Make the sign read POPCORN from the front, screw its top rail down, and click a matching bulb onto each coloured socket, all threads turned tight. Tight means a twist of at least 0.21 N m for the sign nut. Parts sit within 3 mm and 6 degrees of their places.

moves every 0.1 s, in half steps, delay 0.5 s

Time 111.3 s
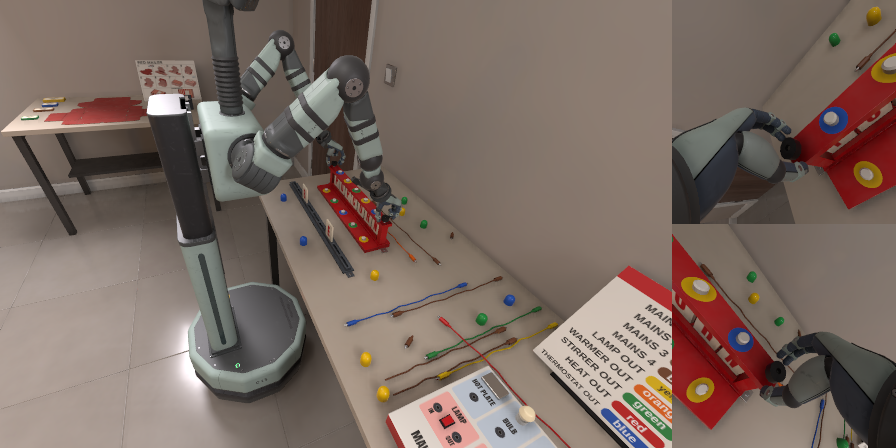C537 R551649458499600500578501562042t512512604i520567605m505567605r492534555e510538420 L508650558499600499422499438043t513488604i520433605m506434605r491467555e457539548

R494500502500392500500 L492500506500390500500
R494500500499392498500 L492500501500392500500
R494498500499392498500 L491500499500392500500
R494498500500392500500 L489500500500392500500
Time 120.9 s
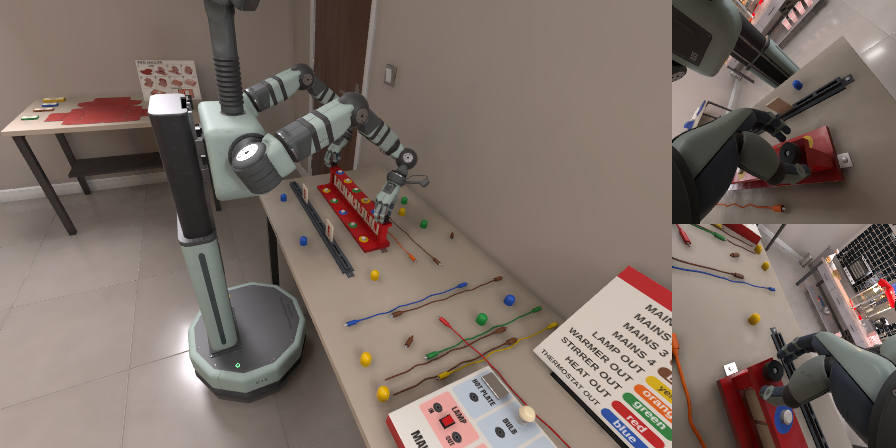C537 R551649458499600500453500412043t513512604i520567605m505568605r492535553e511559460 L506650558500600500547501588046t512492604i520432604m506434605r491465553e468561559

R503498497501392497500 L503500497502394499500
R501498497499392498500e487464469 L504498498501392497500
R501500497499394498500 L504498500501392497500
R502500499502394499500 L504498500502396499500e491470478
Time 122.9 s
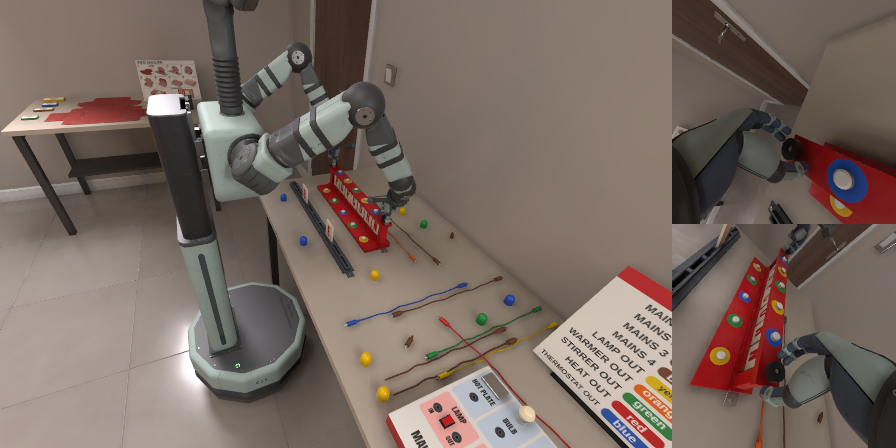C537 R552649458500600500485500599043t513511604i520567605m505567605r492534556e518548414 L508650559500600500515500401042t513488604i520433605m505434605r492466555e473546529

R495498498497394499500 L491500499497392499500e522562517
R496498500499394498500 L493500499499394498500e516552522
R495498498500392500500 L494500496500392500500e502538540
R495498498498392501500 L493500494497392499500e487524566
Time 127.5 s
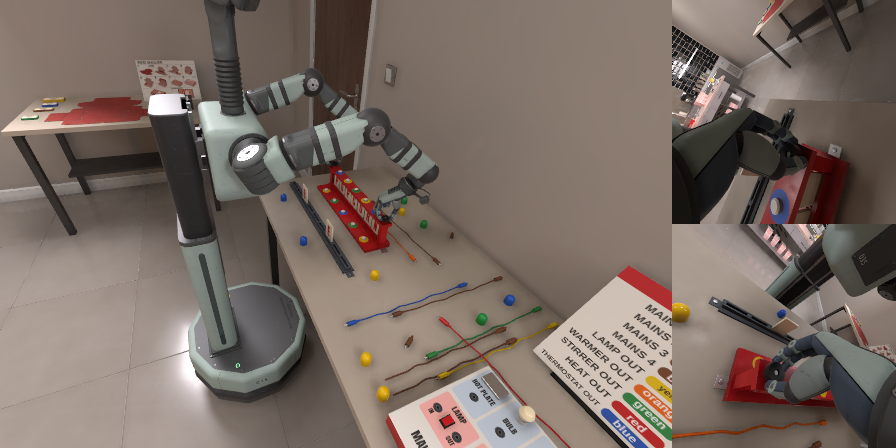C537 R551649459499600500404499530019t511521604i521553605m506553605r492534548e525561428 L506650560500600500596500471017t515483605i520455605m506451606r492466549e480558528

R497500497499608498500 L495500493499610503500
R496498495499610498500 L493500494499610503500t494480494i497511495r500499500
R496500495498610501500 L493500494499610503500
R496500495498604501500 L491500495499606503500t493480494
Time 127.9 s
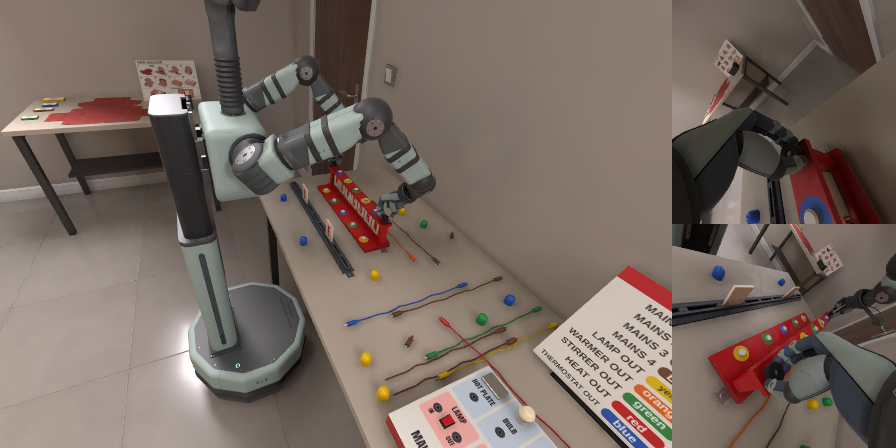C537 R552649459498600500456499590019t512522604i520554606m504552605r492535547e520551416 L508651560499600500545500410016t516482604i521455606m505451606r491465547e475548524

R496500495497598499500 L488500496498598501500
R496500495497594499500e487482557 L488500496500592500500
R494500496499590498500e492492558 L487502499501590502500t494481494m500515492
R496500495500588500500 L489502500501588502500
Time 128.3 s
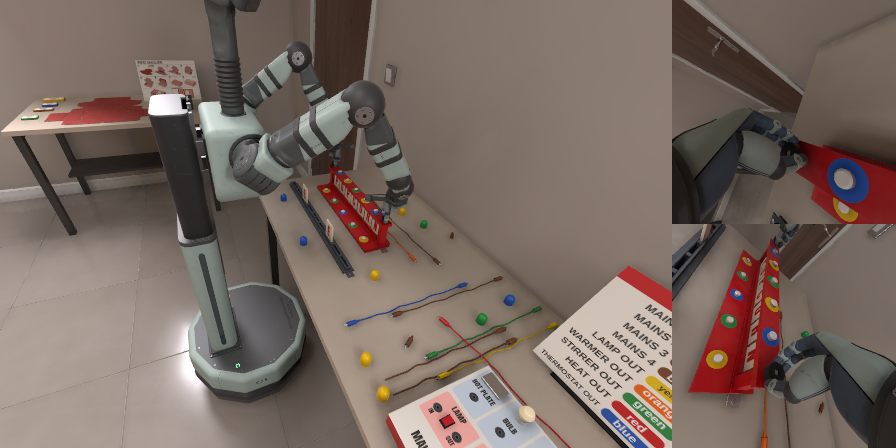C537 R552649458498600500535500594019t512522604i520554606m504552605r492535547e513542412 L509651559499600500466499406016t517481604i521454606m504450606r491464547e467540528

R494500496498588501500 L489502500499590503500
R495500498496590502500 L490502502499590503500
R495500498498596501500 L491502504499596503500
R495500498498604501500 L491500504500604500500
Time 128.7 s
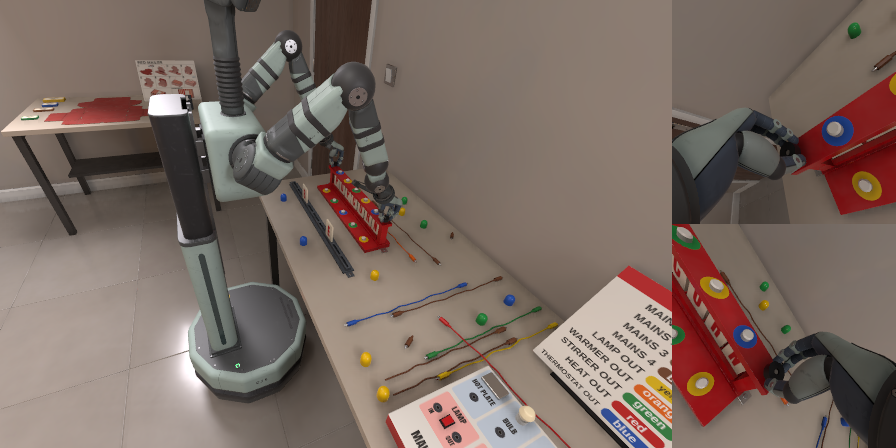C537 R552649458498600501588501548019t513522604i520554606m504552605r492535547e510537422 L509650558499600500412499452016t515480604i521454606m504449606r491464547e457537546

R495500498498608501500 L493500503500608500500
R495500498498610501500 L494500502500608500500
R495500498498610501500t501520494i498486495r500501500 L495500504500610500500
R496500500499608503500 L497500503500610500500
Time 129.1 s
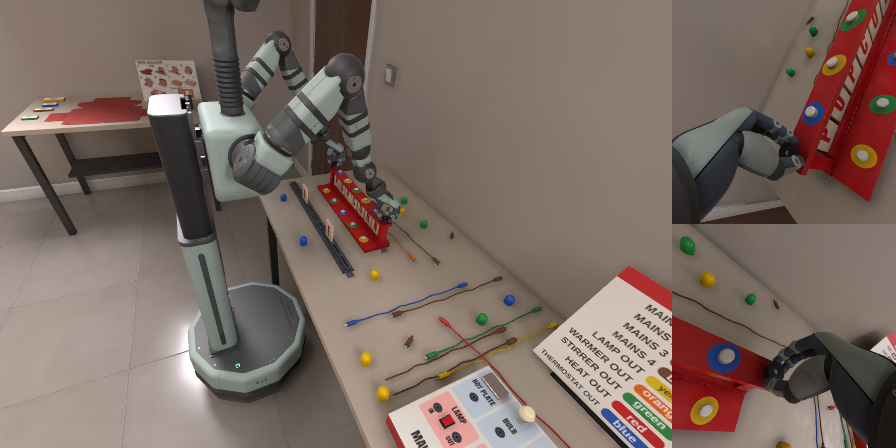C537 R552649457498600501599502483019t514522604i520554606m504552605r492535547e505538444 L509650557499600500401499516016t513480604i521455605m505448606r491464547e449542561

R496500500501608502500t501519494m500492496 L497500503500610500500
R496500500501608502500i498487496 L499498503500610500500
R496500500501608502500 L500498500500610500500i497508497
R496500500501608502500t500514497i499490497m501495498 L500500500500610500500
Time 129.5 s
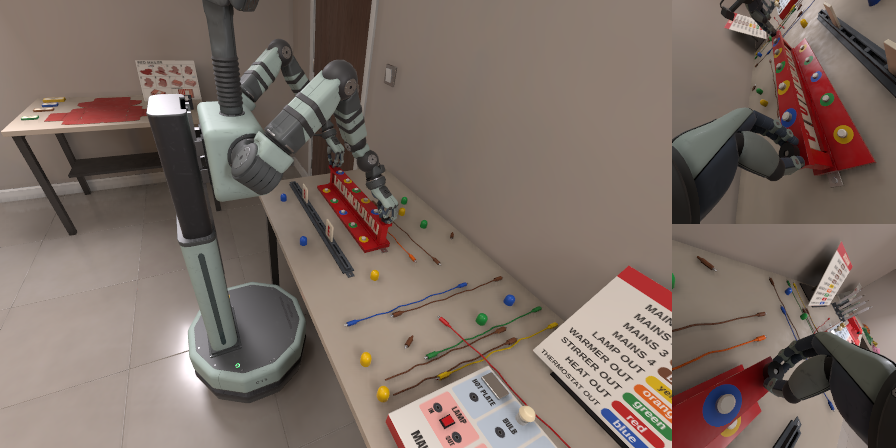C537 R552649457500600501556501417019t514522604i520554606m504552605r492535547e506547455 L507650557500600500443500582016t512481604i521456605m505449606r491464547e454550565

R496500500502608504500e530560498 L499498498500610500500
R496500500502608504500 L501500497501610497500
R497500499501606502500t500515496e537536459 L500500496499610498500
R497500499501606502500t501517495i498489496m499494497e543514426 L500500496500610500500
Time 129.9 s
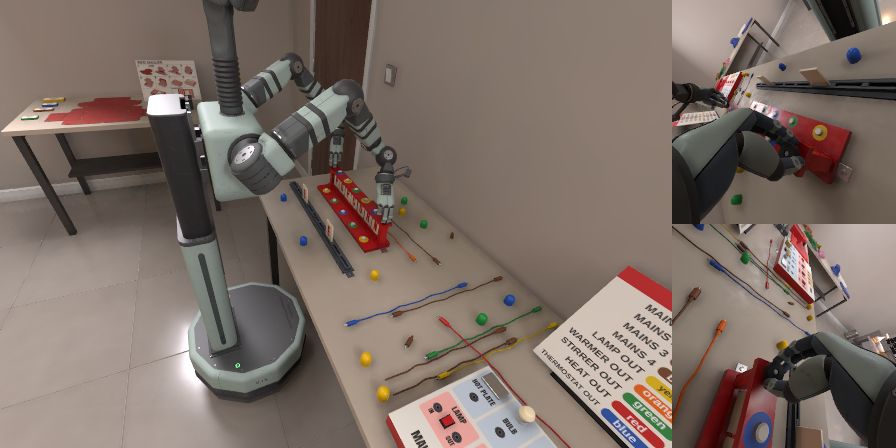C537 R551649458500600500479500402019t513521604i520554606m504551605r492536547e513559458 L506650558499600500520501598016t512481604i521456605m505449606r491464547e466560561

R497498497501576502500m499493497 L501500493500580500500
Rt501515496i498490497m499494498 L500500489500536500500
R496498500500506500500t503515496i498491497 L498500490
R496498500
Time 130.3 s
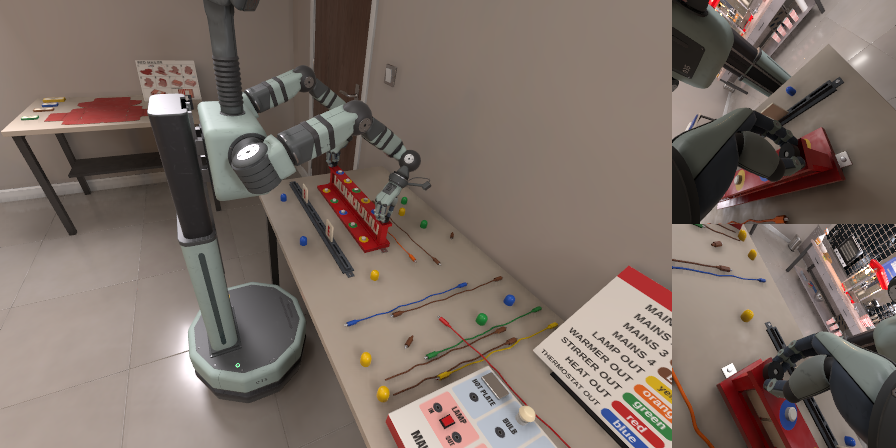C537 R551649458500600499414500448019t513521605i521553606m506552605r492536547e520569453 L505650559500600500585500553017t512482604i520455605m505450606r491464547e477566547

Rt503517496i498490497m500493497
Rt502517495 Lt496481495m500512494
Rt501508499i499495499m500497499 Lt497491499i499504499m500506498
R497496497t500499500i500500499m499500500 L500498489t500501500i500499500m499500500
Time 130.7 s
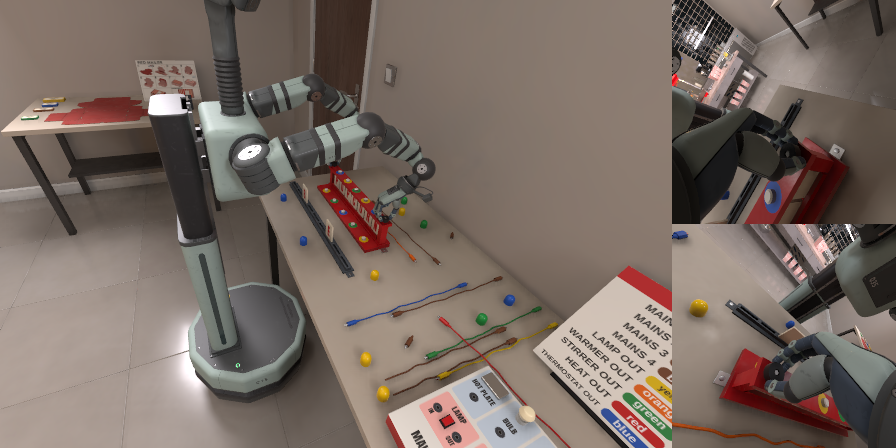C537 R551649458499600499401499490019t511521604i520553605m505552605r492536547e524570445 L506650560499600500599501511017t513482604i520455606m505451605r491464547e482568536

Ri500501500m500501500 Lm499499500
R497498497t500499500m500501500
Ri500501500m500501500 Lt498500499i499500499m500499499
R497500497499498498500t500499500i500502500m500502500 L498498494t498501499i499500499m500498499
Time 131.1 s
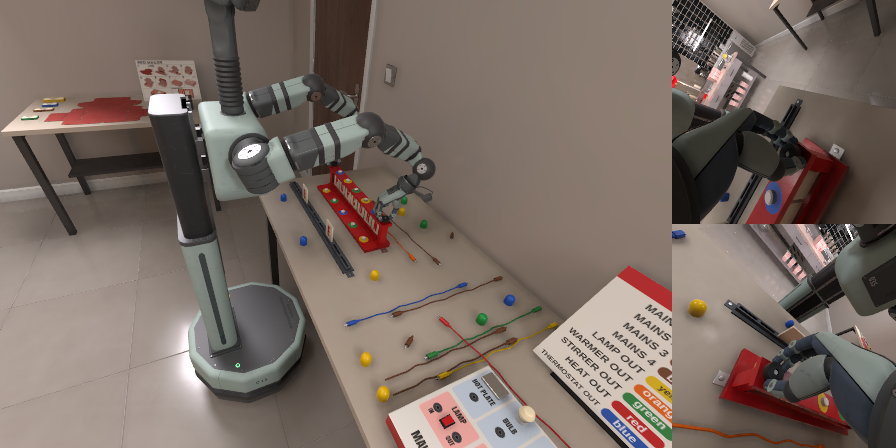C537 R551649458499600500400499490019t512521604i520553606m505552605r492536547e524570444 L506650560499600500599501511017t513482604i520455606m505450605r491464547e482567536

R497500497499468498500t500495500i500506500m500507500r500499501 L498500494500468500500t498505500i500495499m500494500r500501501
R494500496501424497500t500493500i500509500m500511500r500499504 L497500493500424500500t498507500i500487499m501490500r500501504
R493498499499398498500t500492500i500510500m501512500 L497498497499398498500t498509500i500480498m501488500
R494496500500392500500t500496500m501508500r500499505 L496498500500392500500t499505500i499482498m501490500r500501505
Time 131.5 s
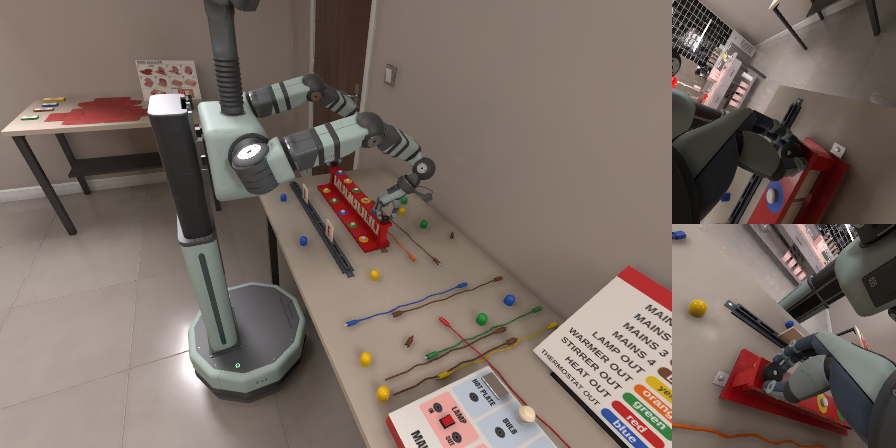C537 R551649458499600500401499490023t512519605i520555606m505553606r492536547e524570445 L506650559499600499599501510021t515484604i521452606m504449606r491464547e482567536

R497498497500392500500t500499500r500499504 L498498496500392500500t500501500i499492500r500501504
R500500494501394497500r500499504 L501498493500394500500t500498500i500500501m500497500r500501504
R500500494501394497500 L501498493499394498500t500497500r500501503e443464545
R498500494500394500500 L500498496501394497500t500496500
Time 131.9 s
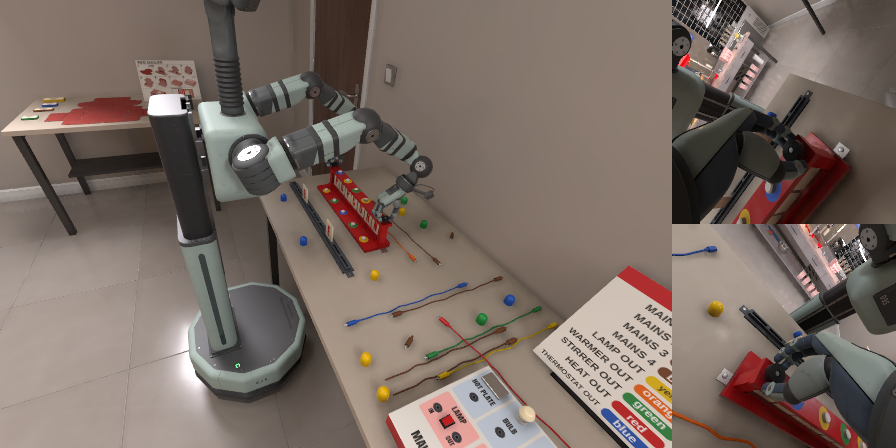C537 R552649458500600500411500455035t512514605i520562606m505561606r492535549e518565454 L506650558499600500589501545034t513489604i520444605m505442605r492465549e476565550

R498500496500392500500e468456496 L501498497502394499500
R501500497501392497500e479456481 L502498499500392500500
R503498497501392497500 L504500498500392500500
R503500497501392497500 L504498498502392499500
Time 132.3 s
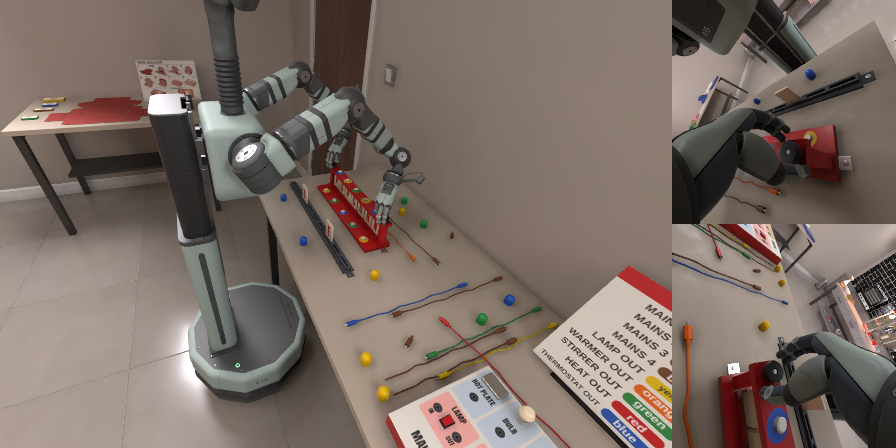C537 R551649458500600501472501404043t512511605i520567606m506567606r492534554e508555461 L507650558499600500529501596046t512492604i520432605m505434605r492466554e464558562

R502500499501392497500 L504498498502392499500
R502500499501392497500 L504498500501392497500
R502500499500396500500 L503498501501398497500
R504500498500404500500 L503498501502406499500
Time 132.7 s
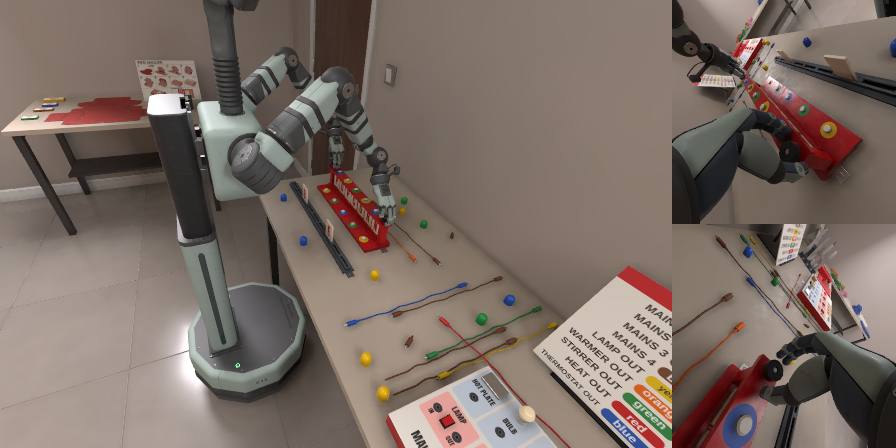C537 R551649457499600500550501413043t512512605i520567606m506567606r492534555e501544458 L507650557499600499450500587043t513489604i520433605m505434605r492466555e452549565

R502498499501408497500 L503498501502410499500e531482450
R501498497501412497500 L503498501502412499500e532494458
R499498498499412498500 L499496503501412497500
R500498500499410498500 L498498505501410497500
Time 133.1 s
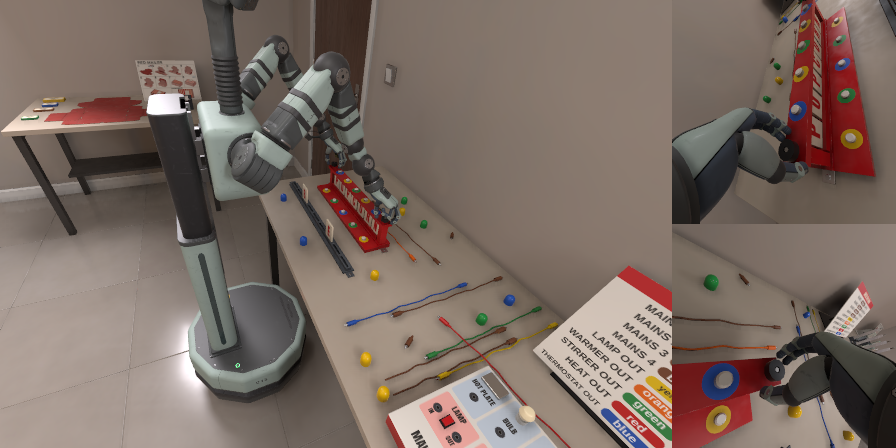C537 R551649458499600500597501476043t512512605i520567606m506567606r492534555e501537448 L508650558499600499403499524043t513488604i520433605m505434605r492466555e448541561

R498498501502406499500 L500498504502408499500
R498500501502402499500 L499498503502402499500
R499500503499394498500 L495500504501394497500
R497498503499392498500 L493500505501390497500
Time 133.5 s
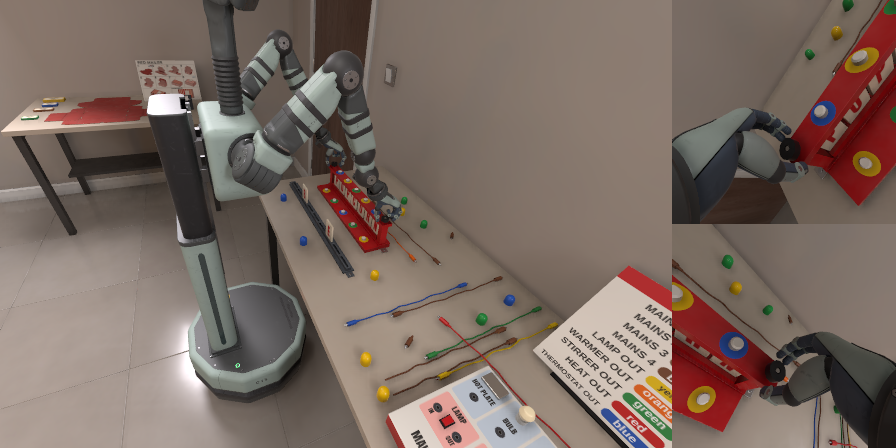C537 R551650458499600500591501542043t512512605i520567606m506567606r492534555e508537426 L508651558499600499409498458043t513488604i520433605m505434605r492466555e455538550

R495498504500392500500 L494500507499390498500
R494498502500390500500 L493500505499390498500
R494498502500390500500 L492500501500392500500
R494498500500392500500 L491500499500392500500
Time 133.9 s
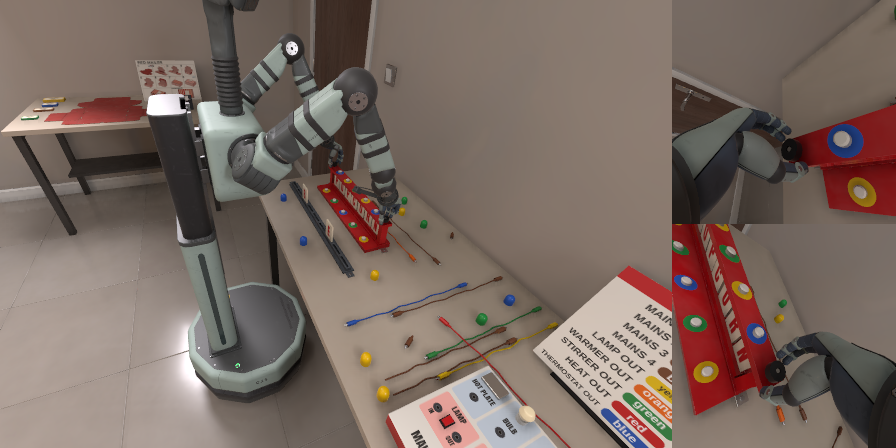C537 R552650458499600500542500591043t512512605i520567606m506567606r492534555e515543414 L508651559499600500458499409043t513488604i520433605m505434605r492466555e468541532

R496498500499394498500 L491500499500392500500
R494498500499392498500 L490500498499392498500
R493498499498392501500 L490500498499392498500
R495498498498392501500 L493500499499392498500e518556516
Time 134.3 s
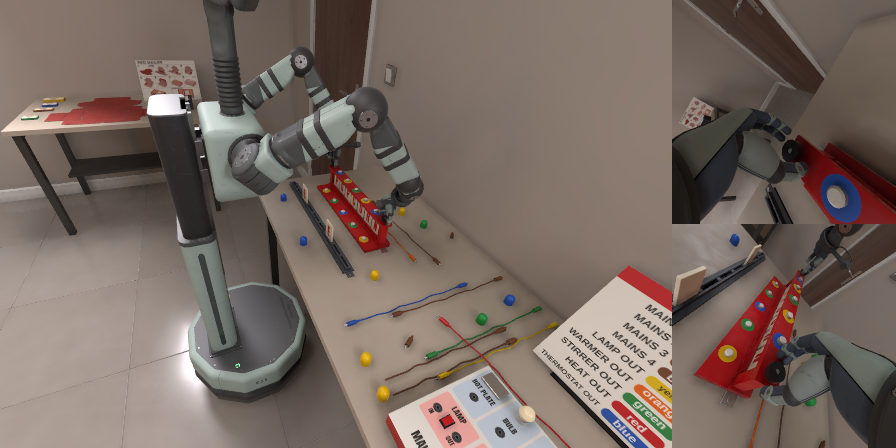C537 R552650458499600500462499593043t512512605i520567606m506567606r492534555e522553419 L508651559500600500537500407043t513488604i520433605m505434605r492466555e476551529

R495500498499394498500 L494500496499394498500e506540530
R495500498499392498500 L493498494497392499500e493528555
R494498500499392498500e467516598 L492500497498392501500e478520581
R494498500498418501500 L493500499498418501500
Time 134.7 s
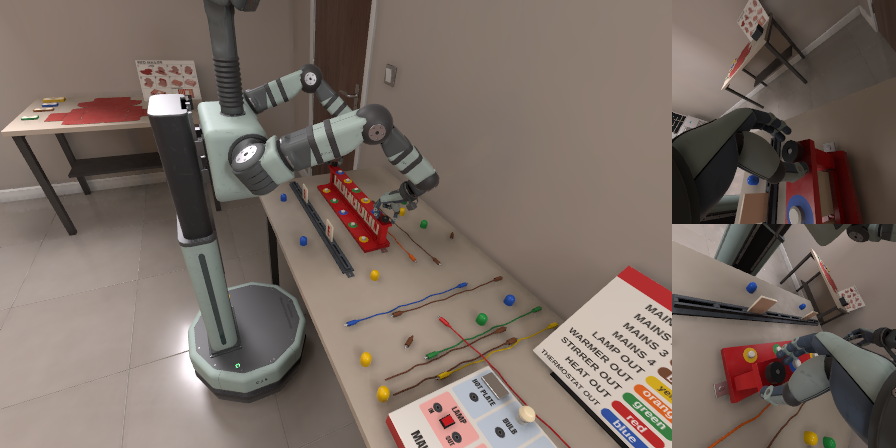C537 R552649458499600501407499536043t512512605i520567606m506567606r492534555e526563430 L507651559500600500593501463043t513488604i520433605m505434605r492466555e482564533

R494496500498460501500e481504543 L496498500500460500500e483506537
hold
hold
hold
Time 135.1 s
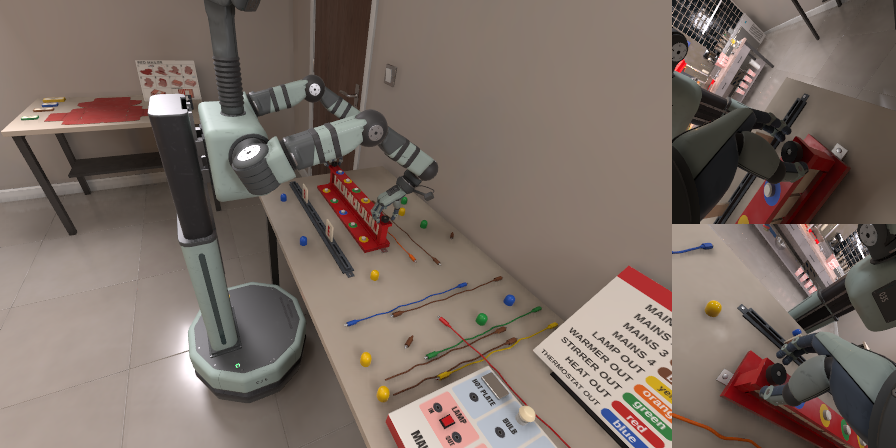C537 R552650458499600501410500457043t512512605i520567606m506567606r492534555e522568449 L506651558499600500591501543043t513488604i520433605m505434605r492466555e480569545

R497500499
L496500500
R497500499 L497500497
hold
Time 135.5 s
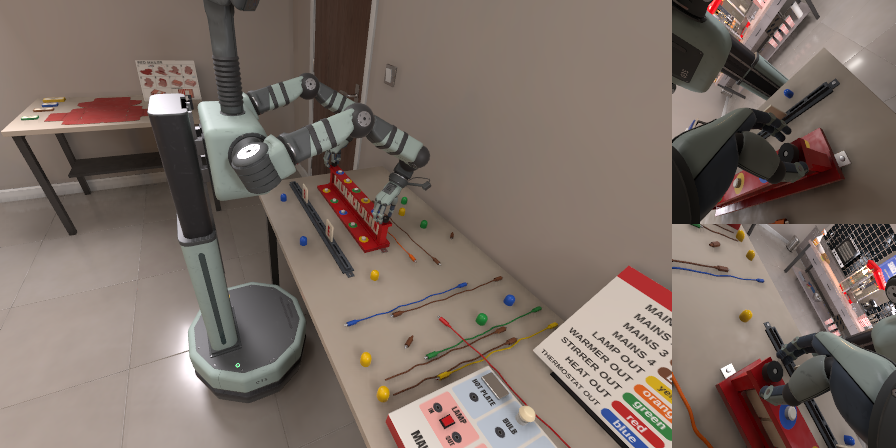C537 R551649458499600500425499434043t512512605i520567606m506567606r492534555e519568455 L506651559499600500575501566043t513488604i520433605m505434605r492466555e477570550

hold
hold
hold
Rt501502500i499498500m500498500 Lt500499500i500502500m500502500
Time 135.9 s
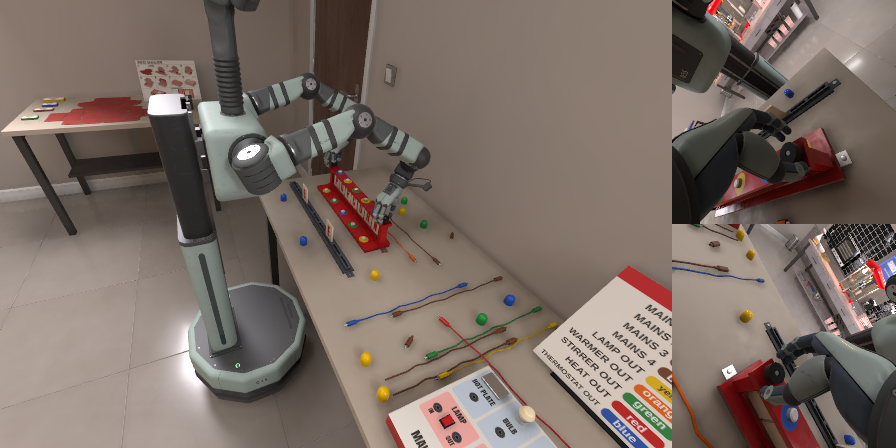C537 R551649458499600500425499434043t512512605i520567606m506567606r492534555e519568455 L506651559499600500575501566043t513488604i520433605m505434605r492466555e477570550

Rt501506500i499494500m500494500 Lt500495500i500505500m500505500
Rt500509500i500491500m500491500 Lt500492500i500508500m500508500
Rt500511500i500489500m500489500 Lt500489500i500511500m500510500
Rt500510500i500494500m500494500 Lt500500501i500504500m500503500
Rt500500499i500494500m500494500 Lt500493499i499501499m500501499r500500499
Rt500505498i500498499m500498499 Lt501481495i499504498m500504497r500500498
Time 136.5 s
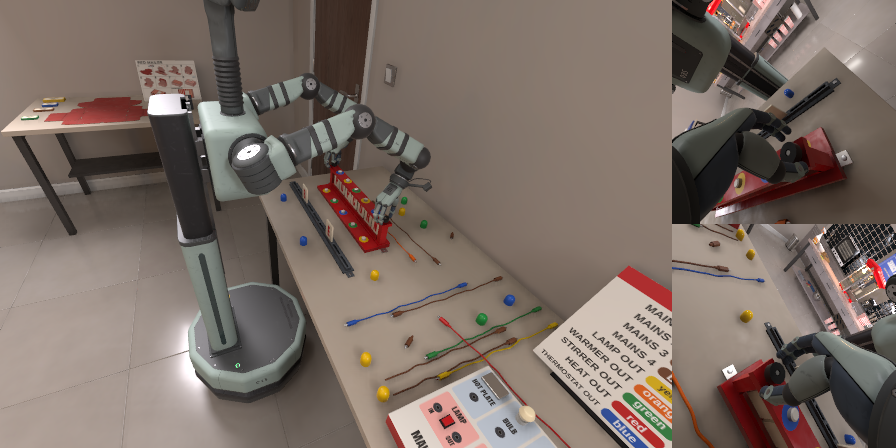C537 R552649458499600500425499434041t512512605i520566606m506566606r492534555e519568455 L506651558499600500576501566041t513488604i520434605m505434605r492466555e477570550

Rt501518494i499492497m499492496r500500499 Lt503469489i498511496m500511495r500500497
Rt503531489i498487495m499488494r500500497 Lt503469487i499512496m500511495
Rt504535485i498484494m499486493 Lt503467486i499512496m499513495r500500498
R494498496502508499500t504533485 L491498493500508500500t502469487i499511497r500500498
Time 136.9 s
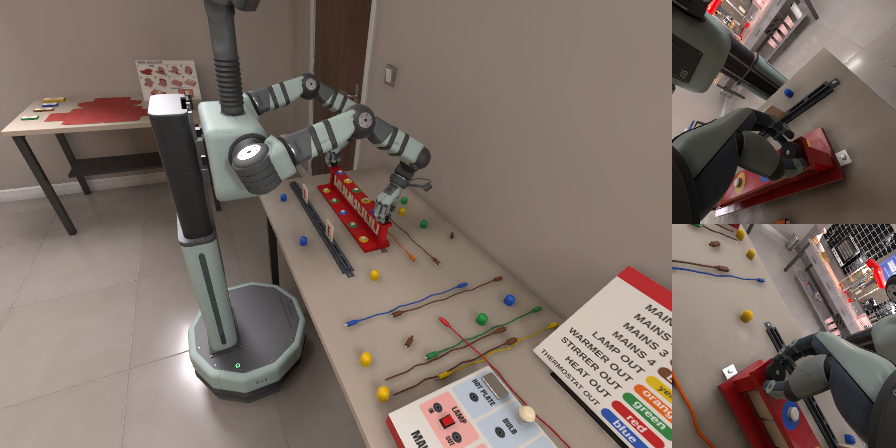C537 R552649458499600500425499434023t513520605i520556606m506556606r492534555e519568455 L506651559499600500576501566029t513484605i520443605m505443605r492466555e477570550

R494498496502544499500t503533485i497483494m500484493r500500498 L491498495500544500500r500500498
R494498496500582500500r500500498 L492498497500584500500r500500498
R494498496501602502500t502531486i497484494m499485493r500500498 L493498494500602500500i499506498m501513495r500500498
R495496498503608501500t503529488i498486495m498486494r500500498 L494498496500606500500t499469486r500499498
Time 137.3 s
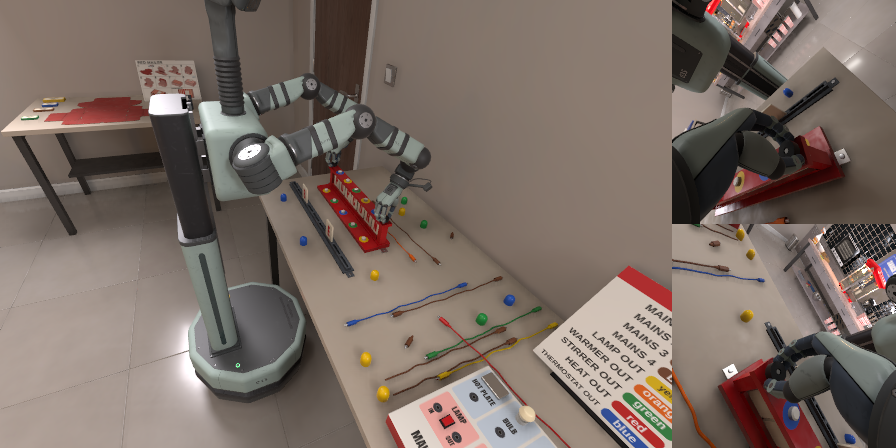C537 R552650458499600500425499434020t513522604i520554605m505554605r492534553e519568455 L507651559499600500576501566019t514478604i519448603m505445603r492466553e477570550

R494496500502606499500t504526490i498488496m498488495r500500498 L495498498501608502500t496470487r500499498
R494498502500606500500t505523491i498489496r500501498 L494498500501608502500t493471487i499507497m500510496
R494498502500606500500t504516495i498492498m500491497r500501498 L494498500501608502500t493473488i499506497m500509496r500499498
R497496503500604500500t503514496i499493498m500492497 L493498499500608500500t492474489i499505498
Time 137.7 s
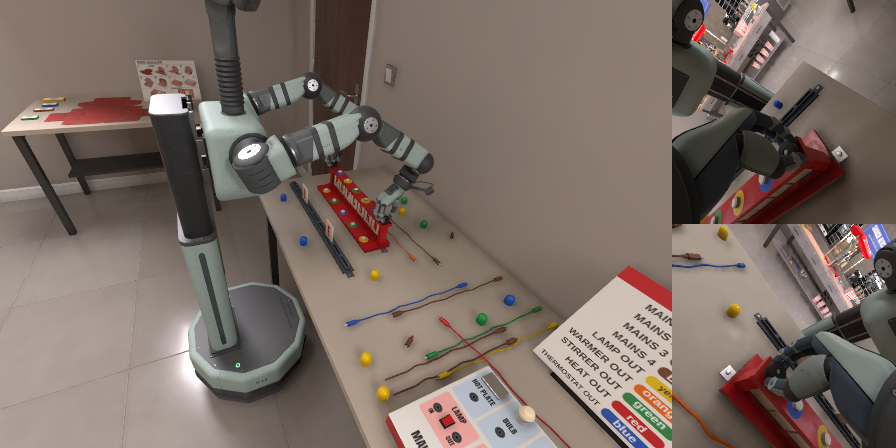C537 R552650458499600500405499470019t512523604i520554605m507555605r492534551e525566440 L507651559500600500595500530015t518477604i519452603m504448603r492466550e481565538

R498496501500604500500m500493497r500501499 L493498499499608503500t491475490m499508496r500499499e476456488
R498498501502604499500t502515496 L494498500499608503500t490476491m499508497e473460509
R498498501502604499500t502518495i498491497m500491497 L494498500501608502500r500499500e470460521
R498496501500606500500t502519494i498490497m500491497 L494498500503608501500
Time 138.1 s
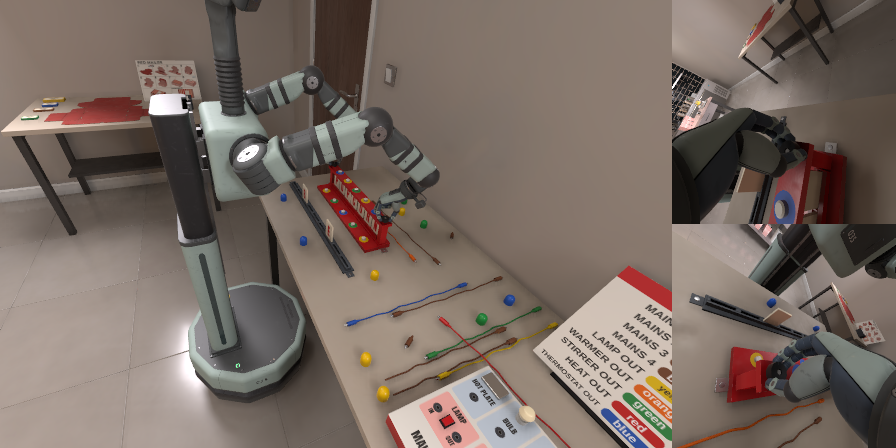C537 R552650458499600500412499547019t512523604i520554605m505555605r492535549e525559425 L507651560500600500589500454015t520477604i519451603m505448603r492465548e480556525

R500498500500606500500t502520493m500490496 L492498501501608502500t490477491m500510496
R500498500499604498500t502520494 L492498501501606502500i499505498
R500498500497600499500t503521493i498488496m500489495 L492500501501602502500t491478491m500511495
R502498499500598500500t503524491i498486495m499487494 L491500504501598502500
